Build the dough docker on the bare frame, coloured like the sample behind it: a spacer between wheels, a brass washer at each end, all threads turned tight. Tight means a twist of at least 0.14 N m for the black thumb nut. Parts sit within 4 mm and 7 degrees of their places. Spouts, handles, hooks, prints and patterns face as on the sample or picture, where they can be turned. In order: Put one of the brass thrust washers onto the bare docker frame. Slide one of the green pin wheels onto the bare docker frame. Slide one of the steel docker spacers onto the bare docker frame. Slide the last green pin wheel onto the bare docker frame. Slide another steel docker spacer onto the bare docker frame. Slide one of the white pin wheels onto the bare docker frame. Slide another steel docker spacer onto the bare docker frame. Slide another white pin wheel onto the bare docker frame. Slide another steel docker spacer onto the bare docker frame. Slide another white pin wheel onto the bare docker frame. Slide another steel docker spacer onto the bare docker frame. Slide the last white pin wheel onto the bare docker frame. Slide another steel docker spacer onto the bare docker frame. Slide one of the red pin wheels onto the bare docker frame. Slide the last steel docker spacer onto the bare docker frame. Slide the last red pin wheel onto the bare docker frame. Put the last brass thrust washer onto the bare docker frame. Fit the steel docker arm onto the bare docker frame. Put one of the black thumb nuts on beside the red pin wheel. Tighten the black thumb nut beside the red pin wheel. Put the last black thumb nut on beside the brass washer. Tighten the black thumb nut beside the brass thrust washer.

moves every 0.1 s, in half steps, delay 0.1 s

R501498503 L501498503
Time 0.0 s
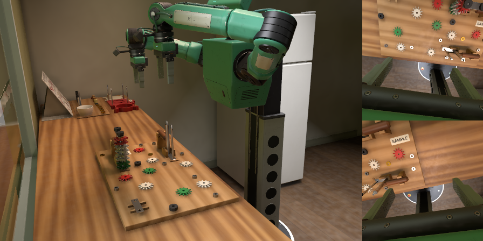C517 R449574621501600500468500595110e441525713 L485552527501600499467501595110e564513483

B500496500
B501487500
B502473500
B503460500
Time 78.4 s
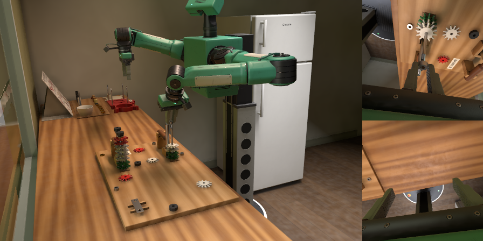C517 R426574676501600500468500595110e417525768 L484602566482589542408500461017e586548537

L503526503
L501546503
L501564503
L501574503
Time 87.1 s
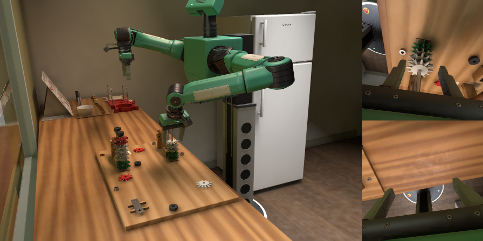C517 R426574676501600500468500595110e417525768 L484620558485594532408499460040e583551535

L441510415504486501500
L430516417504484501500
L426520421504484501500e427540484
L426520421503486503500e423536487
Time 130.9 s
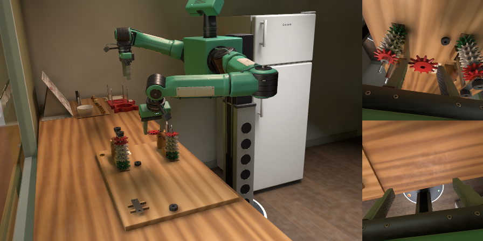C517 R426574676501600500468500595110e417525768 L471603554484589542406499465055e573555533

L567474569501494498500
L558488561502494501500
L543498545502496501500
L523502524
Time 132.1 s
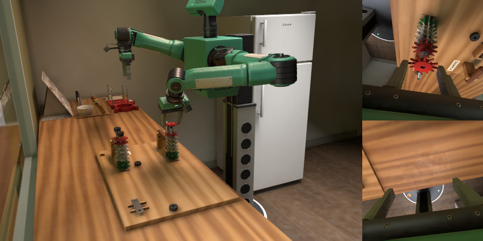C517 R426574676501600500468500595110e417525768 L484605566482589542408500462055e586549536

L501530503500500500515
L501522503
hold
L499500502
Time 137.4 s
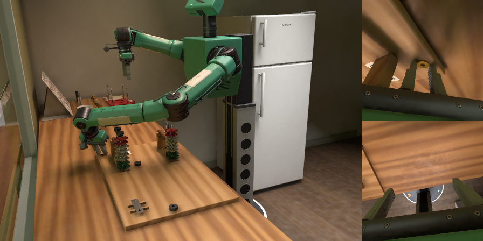C517 R426574677501600500468500595110e418525768 L406641584513589543404500529019e492583558

hold
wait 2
L502472501
L504444501
L504414500
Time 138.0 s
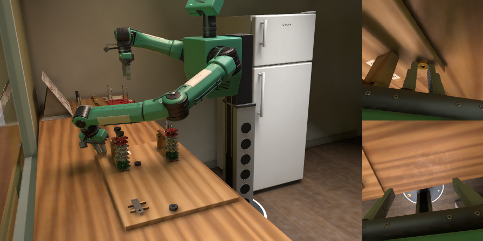C517 R425574676501600500468500595110e418525768 L406636584513589543404500529019e492581557

L511398500
L527392496500494500500
L550402492500486500500
L574422486500480500500
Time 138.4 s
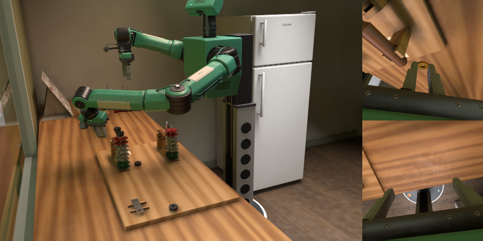C517 R425574677501600500468500595110e417525768 L411616583511589543403500525019e498573550

L591440482500478500500e593478444
L602460482501476498500
L606470481503474499500
L609478480503472499500
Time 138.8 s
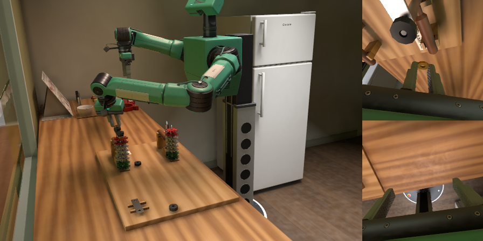C517 R426574676501600500468500595110e417525768 L431606578503589545400500508019e520569538

L609480480500472500500
L611480481500472500500
L611480481501472498500
L609480480501472498500
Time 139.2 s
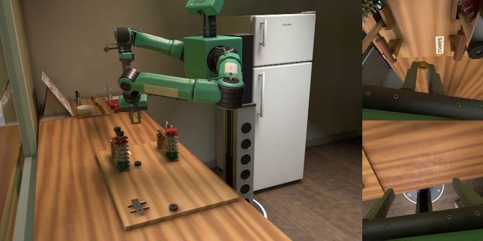C517 R426574676501600500468500595110e417525768 L454602574494589545401499487019e548564532

L609482480501472498500
L609486480500472500500
L604492481500474500500
L585500486500480500500
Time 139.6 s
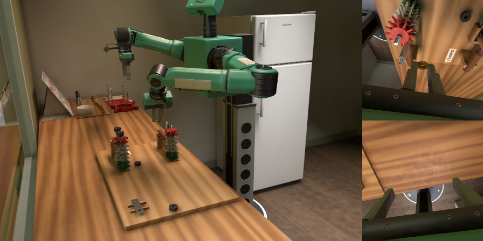C517 R426574676501600500468500595110e417525768 L476600569485589543405499468019e576554533

L562506490501486498500
L532506495501492498500
L511502500
L501498503
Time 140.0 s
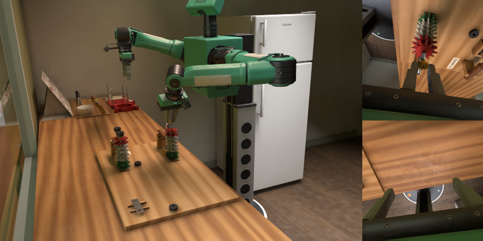C517 R426574676501600500468500595110e417525768 L484601567483589542408500461019e586548536

hold
hold
hold
hold
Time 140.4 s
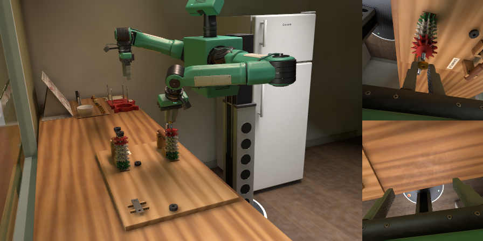C517 R426574676501600500468500595110e417525768 L484601567483589542408500461019e586548536

L501498503
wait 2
L506504500
L508512497
L508516497
L504520500
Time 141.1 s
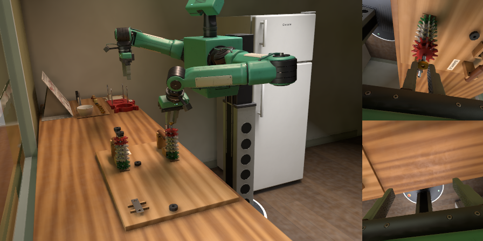C517 R426574676501600500468500595110e417525768 L485603566483589542408500461019e587548537

L501522503
L501524503500500500516
L501514503
hold
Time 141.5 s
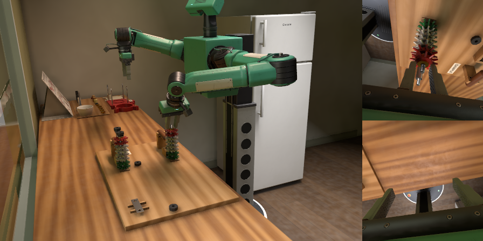C517 R426574676501600500468500595110e417525768 L485608566483589542408500461035e586548536

hold
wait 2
L507490483
L513482460498500499503
L507488432494500498500
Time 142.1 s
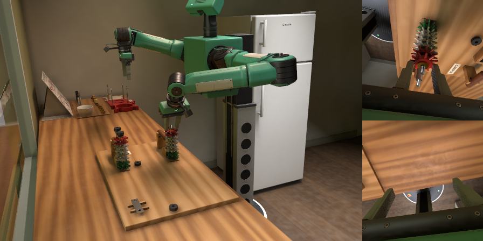C517 R426574676501600500468500595110e417525768 L485607563483589542408500461035e588547537

L496502411491500496500
L483518401487500495500
L475528400485500494500
L471532403485500494500
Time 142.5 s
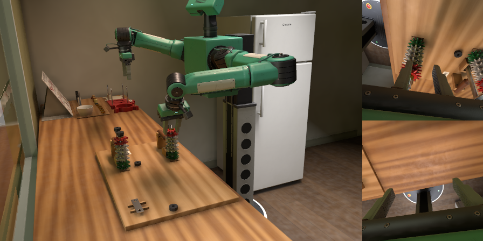C517 R426574676501600500468500595110e417525768 L483608545485592536408500461038e582551535

L471532405485500494500
L471532403483500493500
L470532402483500493500e439530487
L468532401483500493500
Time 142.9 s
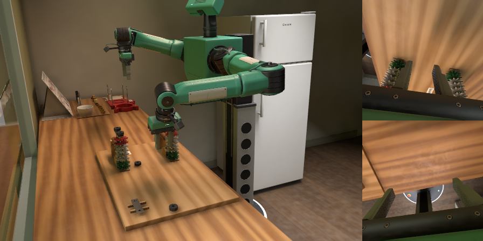C517 R426574676501600500468500595110e417525768 L477615524489596526408500461038e571557533

L468530401483502493500
L469532404483502493500
L470532402483500495500
L470532402483500495500
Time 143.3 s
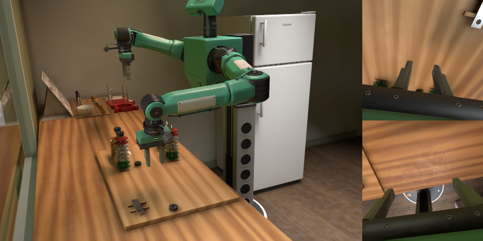C517 R426574676501600500468500595110e417525768 L470622503494598516407501462038e557563531

L470530402483500493500
L469530404483500493500
L469530408485500494500
L476522424486500497500
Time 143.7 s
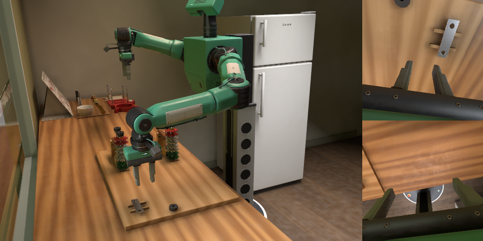C517 R426574676501600500468500595110e417525768 L463629482498600506408501462038e538568533

L483514446488500497500
L491504473
L497498492
hold
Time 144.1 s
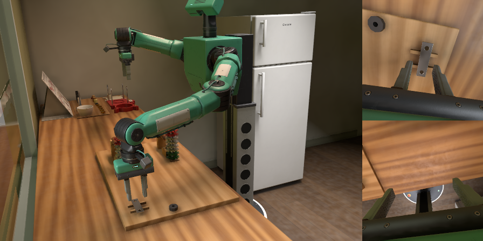C517 R426574676501600500468500595110e418525768 L460633472500600501408500462038e529569535

hold
hold
hold
hold
L500496504
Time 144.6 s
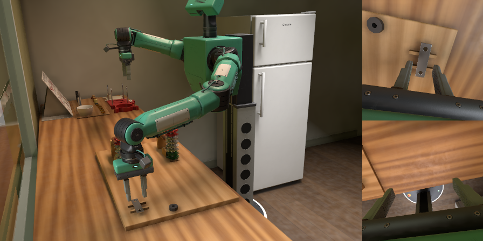C517 R426574676501600500468500595110e418525768 L460633472500600500408500462038e528569535

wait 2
L500514504
L499532504
L499538504
L500528504
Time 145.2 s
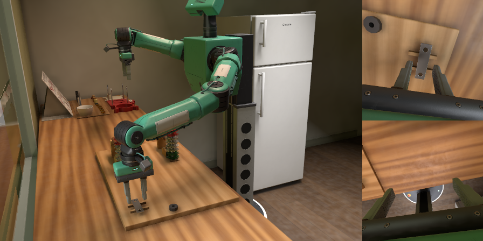C517 R426574676501600500468500595110e417525768 L459637472500600500408500462038e527571536

L503514503
hold
hold
L500496504500500500462
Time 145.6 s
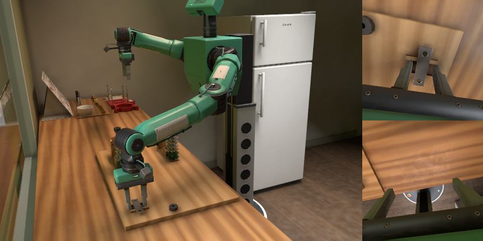C517 R426574676501600500468500595110e417525768 L459640472500600500408500462038e526572537

hold
hold
hold
hold
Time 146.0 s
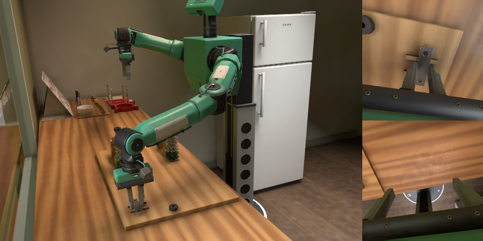C517 R426574676501600500468500595110e417525768 L459640472500600500408500462021e526572537

hold
L504474512
L508452524
L516438553
L525440585
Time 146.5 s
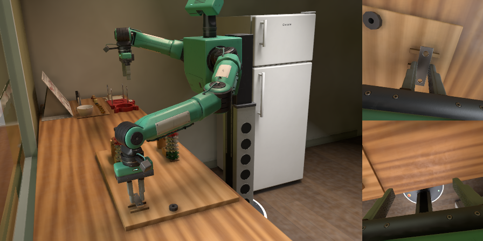C517 R426574676501600500468500595110e417525768 L460633477500600500408500462021e535569534

L528444603500500500500
L527448607
L525450606
L526450605
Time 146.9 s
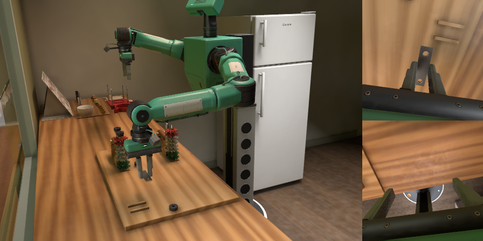C517 R426574676501600500468500595110e418525769 L466623498500600499408499462021e554564531

L525448606
L525448606
L527450607
L526450605500500500500
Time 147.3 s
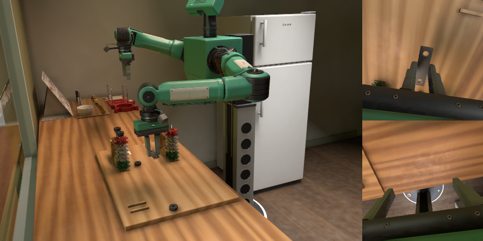C517 R426574676501600500468500595110e417525768 L472613520500600500408500462021e564559532

L526450605
L525450606
L526454609
L526460609
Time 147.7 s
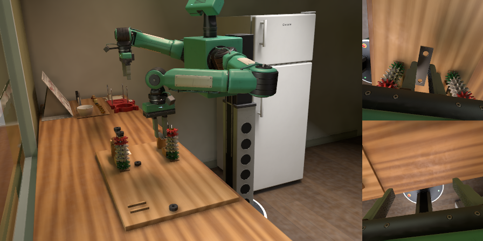C517 R426574676501600500468500595110e417525768 L477603541500600499408499462021e570556532

L525474611
L524488608
L522498592
L516502569
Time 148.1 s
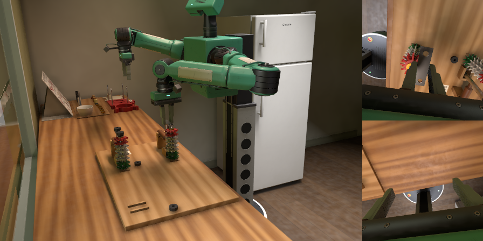C517 R426574676501600500468500595110e417525768 L483601563500600499408500462021e570556532

L509502538
L502500516
hold
hold
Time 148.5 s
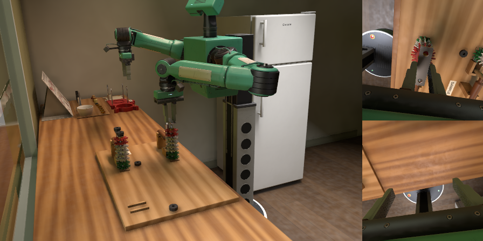C517 R426574676501600500468500595110e417525768 L484601567500600500408500462021e569556532

L495500517e484500496
L490504531
L490506531498502499500
L494510521
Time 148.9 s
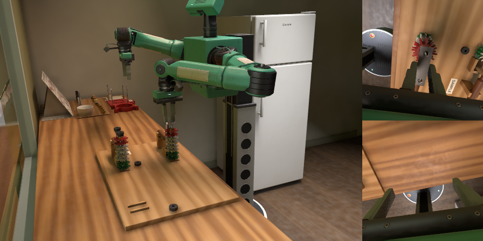C517 R426574676501600500468500595110e417525768 L482602571500600500408500462021e566557532

L497514512
L502516505
L503518503
L501518503
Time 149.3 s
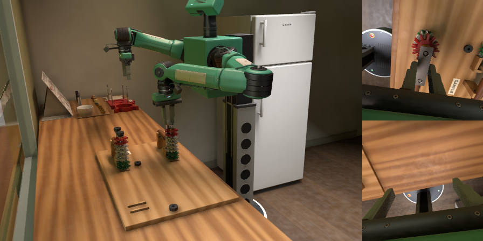C517 R426574676501600500468500595110e417525768 L482606573500600500407500462021e565558532

L501510503
L501502503
hold
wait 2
L501498503500500500521
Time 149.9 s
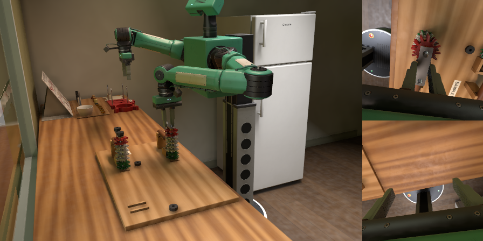C517 R426574676501600500468500595110e417525768 L482608573500600500407500462021e565558532

hold
hold
hold
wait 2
L503476499
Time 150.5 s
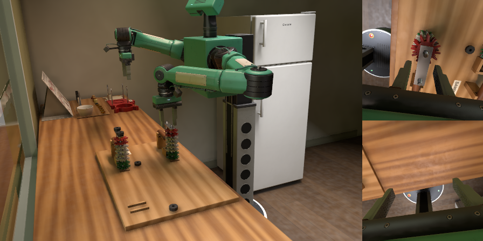C517 R426574676501600500468500595110e417525768 L482608573500600500407500462042e565558532

L504458491
L509466456
L516492420
L520514398500502500500
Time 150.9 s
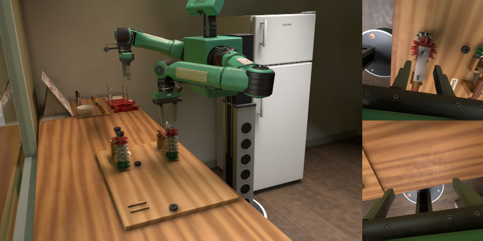C517 R426574677501600500468500595110e417525768 L483602566500600500407500462042e570555532

L519522396
L517526397500502500500
L514528398500502500500
L512530399
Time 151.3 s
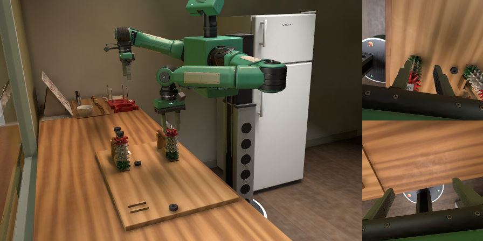C517 R426574676501600500468500595110e417525768 L486607544500600500407501464042e579552534

L509530400499502502500
L509532400
L507532400497504501500
L505534399
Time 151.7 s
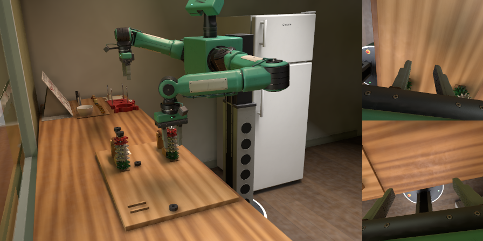C517 R426574676501600500468500595110e417525768 L488614522500600501406500465042e579553534

L505534401500504500500
L502534402
L502534402
L502536402497502501500e456522491
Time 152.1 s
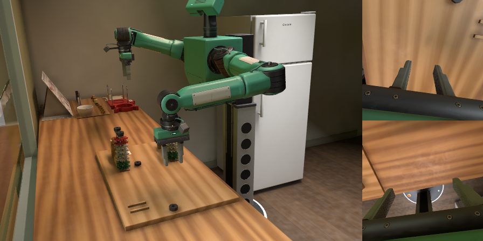C517 R426574676501600500468500595110e417525768 L488622500500600501406500467042e573557533

L503534400497504501500e448520490
L502534402
L502532406500502500500
L501526425500502500500
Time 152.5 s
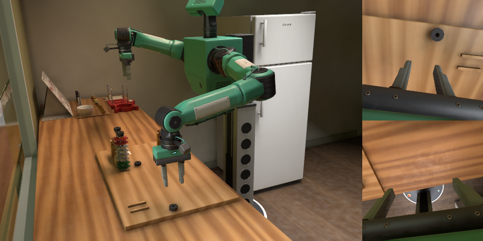C517 R426574676501600500468500595110e418525768 L488630479500600500405500469042e562561532

L500518446
L499506474
L498500493
hold
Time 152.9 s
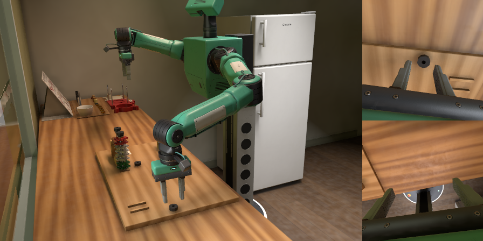C517 R426574676501600500468500595110e418525769 L489634469500600501405500470042e556564531

hold
hold
hold
L500508504
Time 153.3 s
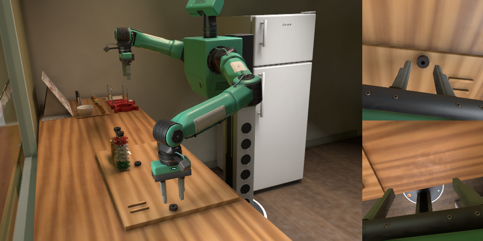C517 R426574676501600500468500595110e418525768 L488634469500600500405500470042e556564531

L499518504500502500500
L499524504
L499522504
L503520503
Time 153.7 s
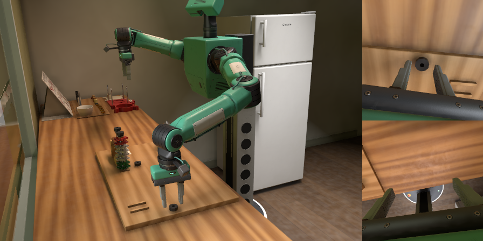C517 R426574676501600500468500595110e418525768 L488639469500600500404500470042e554566532

L503518503
L503510503
hold
hold
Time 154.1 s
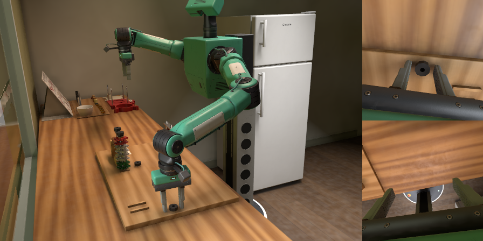C517 R426574676501600500468500595110e418525768 L488642469500600500404500470042e554567532

L499496502499500502460
L501496503499500502460
L501496503500500500466
hold
hold
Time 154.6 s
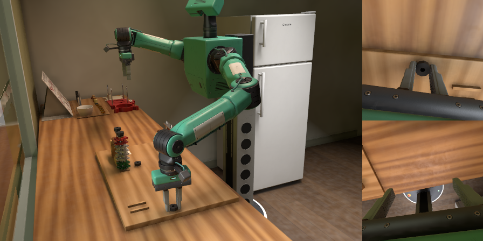C517 R426574676501600500468500595110e418525768 L488641469500600500405500470025e554567532

hold
L502474512498496499500
L501452526498492499500
L499440558500480500500
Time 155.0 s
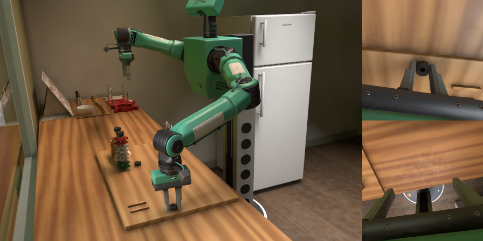C517 R426574676501600500468500595110e418525768 L488639470500600500405500469025e557564532

L497442589500470500500
L497446606500464500500
L497448611500462500500
L496450610500460500500
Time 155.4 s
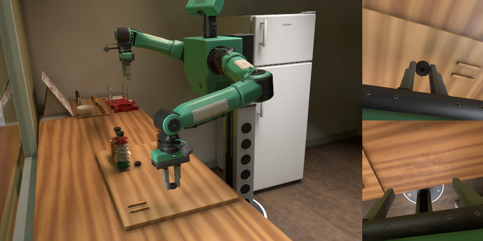C517 R426574676501600500468500595110e418525768 L487627488500600499414499449025e570558532

L496450610500460500500
L496450610501462498500
L496450610503462499500
L496450610502462501500
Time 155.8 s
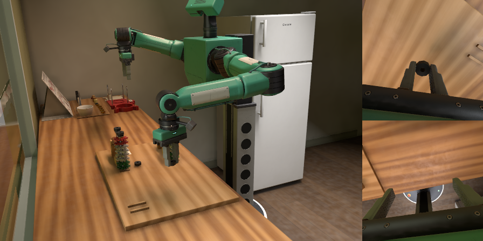C517 R426574676501600500468500595110e418525768 L486618510500600499431499428025e577554534

L496450610500462500500
L496452610500462500500
L493452611500460500500
L495456612500460500500
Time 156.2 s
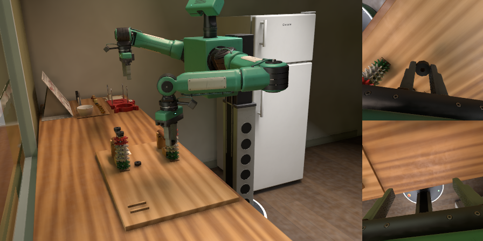C517 R426574676501600500468500595110e417525768 L486608533500600499453499412025e579553534

L494458614500460500500
L493466616500460500500
L493474616500460500500
L493486616500460500500e447508488
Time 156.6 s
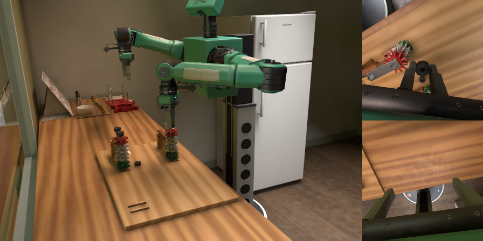C517 R426574676501600500468500595110e417525768 L485601556500600499480499402025e573554533

L495496612500462500500e442512490
L496502593500468500500
L499506568502476501500
L500504539502486501500
